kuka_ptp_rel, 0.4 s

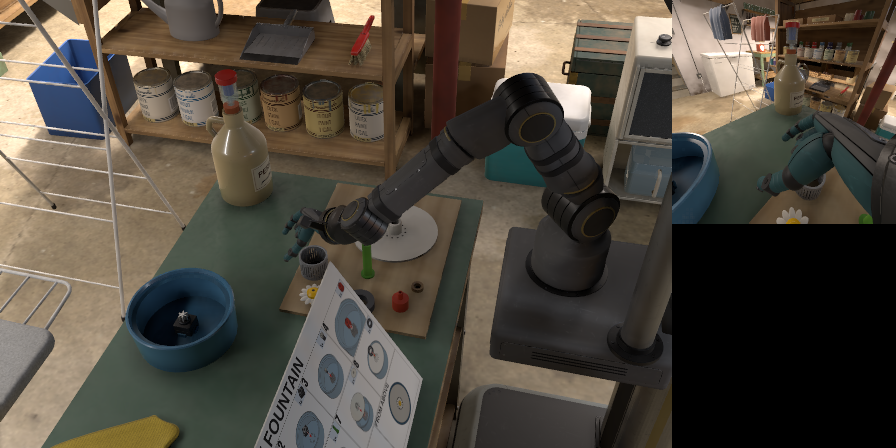R joints -37 23 -12 111 102 -37 -8, 568 121 137, 63 25 -73, 37 -93 1, 39, tips 13 4 105, 13 75 106, 6 36 62. Torso joints 521. Base. Camera 151 1020 1063, 25 -70 -67, -96 -28 -6

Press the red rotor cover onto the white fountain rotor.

PTP_REL {A1 -6.49, A2 -8.58, A3 4.03, A4 12.86, A5 6.21, A6 -15.15, A7 11.84}
